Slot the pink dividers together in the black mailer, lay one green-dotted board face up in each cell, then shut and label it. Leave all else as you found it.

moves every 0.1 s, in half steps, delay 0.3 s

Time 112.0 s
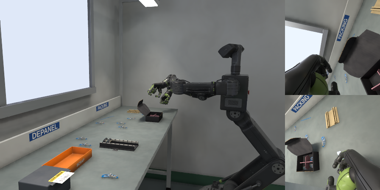C508 R551584744502530405429568519012t517527606i518566608m506544574r490540566l479539560e639569761 L521563682469574440595525481015t517474606i517432608m506457574r490460566l479461560e563534629

L500496498
B502500500
B511501499
B524503499
B536505498
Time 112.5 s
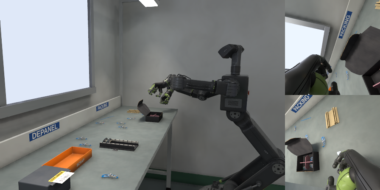C508 R551583744502530405429567519012t517527606i518566608m506544574r490540566l479539560e639569762 L522563681469574440595525483015t517474606i517432608m506457574r490460566l479461560e563531629

B542505498
B543505497
B538505498
B528504498
B515502499
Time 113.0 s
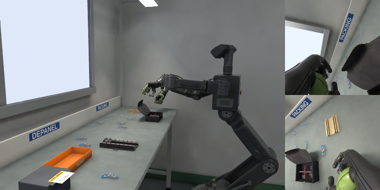C508 R533584750502530405429568520012t517527606i518566608m506544574r490540566l479539560e622569767 L503564688469574440595525482015t517474606i517432608m506457574r490460566l479461560e546532635

hold
hold
hold
hold
R494502499
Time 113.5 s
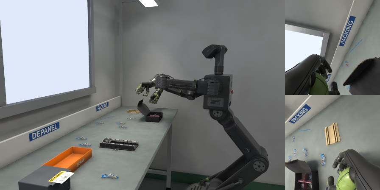C508 R527583753501530405429567520012t517527606i518566608m506544574r490540566l479539560e616570770 L498563690469574440595525481015t517474606i517432608m506457574r490460566l479461560e538531638

hold
hold
hold
hold
hold
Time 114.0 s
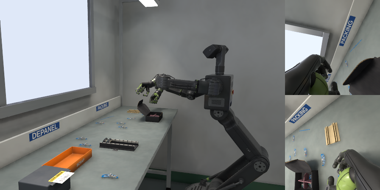C508 R527584753501530405429568520012t517527606i518566608m506544574r490540566l479539560e615569770 L497563691469574440595525481015t517474606i517432608m506457574r490460566l479461560e538531638

R505492505 L486498540504520489500t499504500i499496500
R509486515 L475500580508538478500
R512484520 L488506592511548473500
R512484518 L511518584511550473500i500499500
R511484514 L537530570513552473500
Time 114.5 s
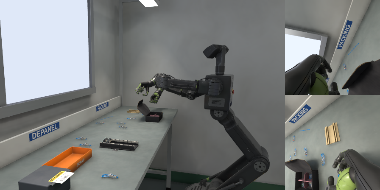C508 R528582755501530405429567520012t517527606i518566608m506544574r490540566l479539560e616569771 L494563699467578447593518469019t517477606i517429608m506457574r490460566l479461560e539531641

R511484514 L557542558513552473500e493528485
R511486514 L566548552513552473500e493528483
R509486513 L568550554511552471500
R508488511 L568548556511550471500
R508488511 L568548554511550471500
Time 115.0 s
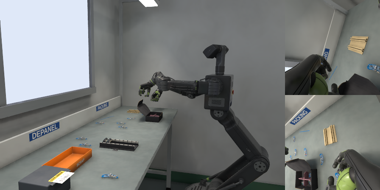C508 R530579760501530405429567520012t517527606i518566608m506544574r490540566l479539560e617566772 L504573719469590471572502431020t516478606i517428608m506457574r490460566l479461560e538536640

R508488511 L568550554513550471500
R508488509 L566550554513550471500
R508490509 L566550554513550471500
R508492509 L563552551511548473500
R505492507 L549560539508536480500
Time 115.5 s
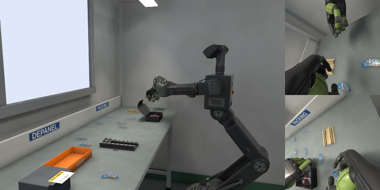C508 R532577764501530405429568520012t517527606i518566608m506544574r490540566l479539560e617564774 L522587736485599491533496406021t516478606i517428608m506457574r490460566l479461560e539548641

R505492505 L529566523506522489500
R505492503 L514560507503510493500
R504492501 L504546499
L502524498
hold
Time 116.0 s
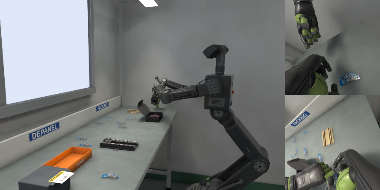C508 R533575766501530405429567520012t517527606i518566608m506544574r490540566l479539560e617563774 L533603746500600500505500400021t516478606i517428608m506457574r490460566l479461560e544560647

hold
hold
L499500496500504502500
L499504496500508502500
L501508496502510500500e501500504
L501510496502508500500
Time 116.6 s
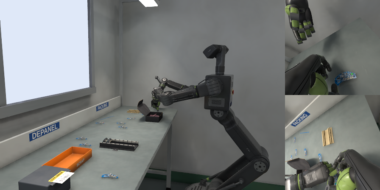C508 R533575767501530405429567520012t517527606i518566608m506544574r490540566l479539560e617563774 L533607746500600500505500400021t516478606i517428608m506457574r490460566l479461560e545561647

L499510496500506500500
L501510496
L502508498
L502508498
L502508498
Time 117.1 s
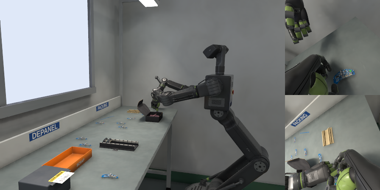C508 R533575767501530405429567520012t517527606i518566608m506544574r490540566l479539560e617563774 L533610745500600500498500400021t516478606i517428608m506457574r490460566l479461560e546562647

L502510498
L502510498
L502498498
hold
Li500499501
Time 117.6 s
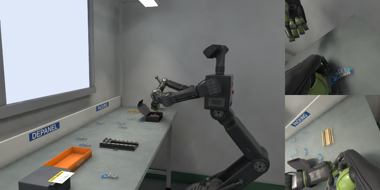C508 R533575767501530405429567520012t517527606i518566608m506544574r490540566l479539560e617563774 L533612745500600500498500400020t516478606i517429607m506457574r490460566l479461560e546564647

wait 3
Lt501498500i500502500
Lt501495500i500505500
hold
L501498496i500505500
Lt500498500i501505500
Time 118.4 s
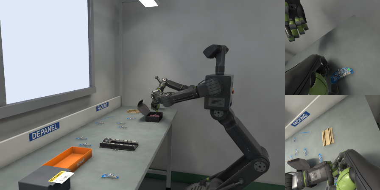C508 R533575767501530405429567520012t517527606i518566608m506544574r490540566l479539560e617563774 L533612745500600500498500400019t517477606i517429607m506457574r490460566l479461560e546563647

Li501505500
Lt500498500i500505500
Lt500497500i500505500
Li500505500
Lt500499499i500501499
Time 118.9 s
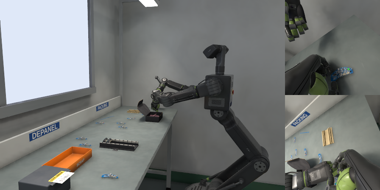C508 R533575767501530405429567520012t517527606i518566608m506544574r490540566l479539560e617563774 L533612745500600500498500400010t517472606i518437608m506457574r490460566l479461560e546563647

L502500498t501497499i501503498m500500497r500500497l500500498
Ll501500497
Lt501496499i501504499m500500497r500500497
Lt500497499m500500497r500500497l501499497
Lm500500497r500500497
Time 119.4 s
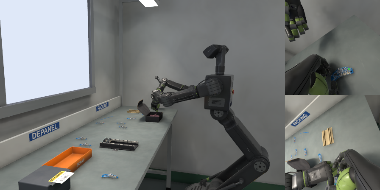C508 R533575767501530405429567520012t517527606i518566608m506544574r490540566l479539560e617563774 L533612745500600500498500400008t518470606i518439607m506457573r490460564l479461559e546563647

Lm500500497l500500498
Lm500500497r500499497l500500498
hold
Lm500499498l500499498
hold
